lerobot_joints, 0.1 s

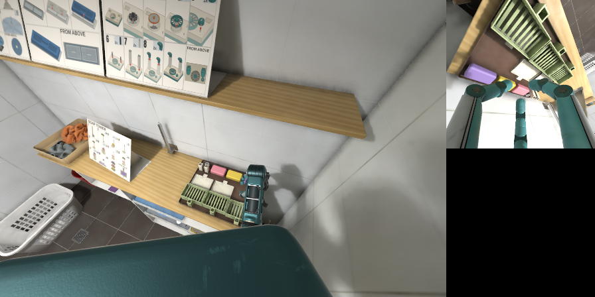R joints -72 20 89 -16 -95 -92, 195 449 981, -32 32 -89, -90 19 39, 35, tips 0 -26 152, 22 13 152, -23 13 152. Torso joints 839. Base. Head 83 49. Camera 40 78 1731, 8 65 -75, 99 -12 0
{"j1.pos": -72.0, "j2.pos": 19.8, "j3.pos": 88.7, "j4.pos": -16.2, "j5.pos": -95.1, "j6.pos": -91.7, "grip.pos": 24, "thumb_x.pos": 0.0, "thumb_y.pos": -25.6, "thumb_z.pos": 152.2, "index_x.pos": 22.1, "index_y.pos": 12.7, "index_z.pos": 152.2, "middle_x.pos": -22.7, "middle_y.pos": 13.1, "middle_z.pos": 152.3, "t1.pos": 839.0, "forward.pos": 0.0, "left.pos": 0.0, "turn_left.pos": 0.0, "pan.pos": 83.0, "tilt.pos": 48.7}

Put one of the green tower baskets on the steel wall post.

{"j1.pos": -71.6, "j2.pos": 19.0, "j3.pos": 87.2, "j4.pos": -14.1, "j5.pos": -98.6, "j6.pos": -77.7, "grip.pos": 24, "thumb_x.pos": 0.0, "thumb_y.pos": -25.7, "thumb_z.pos": 152.2, "index_x.pos": 22.1, "index_y.pos": 12.8, "index_z.pos": 152.2, "middle_x.pos": -23.1, "middle_y.pos": 12.8, "middle_z.pos": 152.2, "t1.pos": 839.0, "forward.pos": 0.0, "left.pos": 0.0, "turn_left.pos": 0.0, "pan.pos": 83.0, "tilt.pos": 48.7}
